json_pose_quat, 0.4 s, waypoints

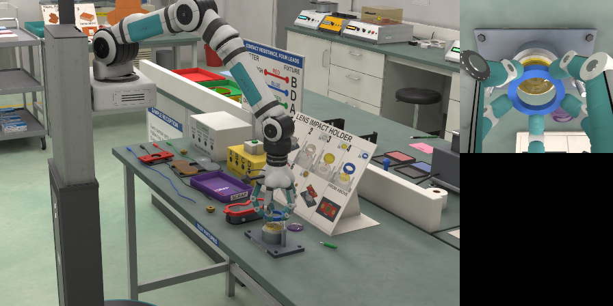R 388 -528 96, 0 1 -100, 73 68 0, 51, tips 0 -34 146, 32 -11 146, 20 27 147, -19 27 147, -32 -11 146. Base. Camera -374 -2093 861, 35 88 -32, 93 -36 2
{"arm": {"position": [0.388, -0.528, 0.096], "rotation": [0.001, -0.398, -0.917, -0.003], "gripper": 0.051, "thumb": [0.000, -0.034, 0.146], "index": [0.032, -0.011, 0.146], "middle": [0.020, 0.027, 0.147], "ring": [-0.019, 0.027, 0.147], "little": [-0.032, -0.011, 0.146]}, "base": [0.000, 0.000, 0.000]}

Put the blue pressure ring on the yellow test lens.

{"arm": {"position": [0.389, -0.529, 0.077], "gripper": 0.036, "thumb": [0.000, -0.025, 0.143], "index": [0.020, -0.006, 0.141], "middle": [0.014, 0.016, 0.142], "ring": [-0.012, 0.017, 0.142], "little": [-0.020, -0.007, 0.142]}}
